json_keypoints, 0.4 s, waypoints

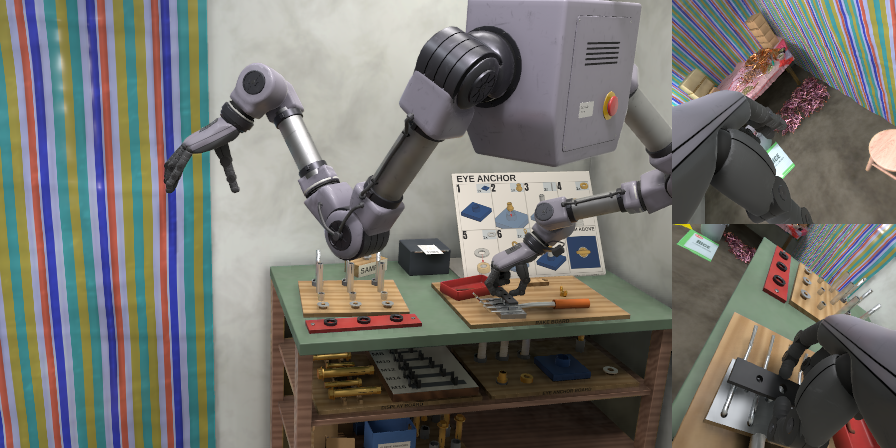R 232 -340 47, 2 3 -100, 75 66 4, 9, tips 15 29 108, 22 62 109, 5 45 63, -12 43 55, -28 40 50. L 507 353 383, 5 0 -100, -68 -73 -4, 96, tips 15 12 123, 26 -105 124, 5 -106 125, -16 -106 122, -40 -102 103. Base. Camera -596 1169 704, 65 -70 -28, -73 -69 3
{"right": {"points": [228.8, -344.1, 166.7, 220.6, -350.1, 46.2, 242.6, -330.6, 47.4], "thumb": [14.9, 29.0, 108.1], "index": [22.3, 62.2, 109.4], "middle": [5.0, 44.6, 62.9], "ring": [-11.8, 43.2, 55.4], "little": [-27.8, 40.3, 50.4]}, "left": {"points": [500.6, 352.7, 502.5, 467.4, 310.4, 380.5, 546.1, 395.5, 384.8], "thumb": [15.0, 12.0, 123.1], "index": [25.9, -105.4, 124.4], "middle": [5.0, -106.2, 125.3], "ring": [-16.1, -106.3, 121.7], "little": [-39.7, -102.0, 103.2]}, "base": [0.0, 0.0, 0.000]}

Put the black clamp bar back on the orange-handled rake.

{"right": {"points": [228.6, -342.7, 165.0, 222.7, -346.4, 44.8, 237.9, -333.4, 45.3], "thumb": [16.5, 37.7, 104.6], "index": [21.3, 54.7, 105.2], "middle": [5.0, 44.6, 62.8], "ring": [-11.6, 42.3, 55.8], "little": [-27.4, 39.5, 51.0]}, "left": {"points": [500.6, 353.0, 502.7, 467.4, 310.6, 380.8, 546.1, 395.7, 385.0]}, "base": [-0.1, 0.0, 0.000]}
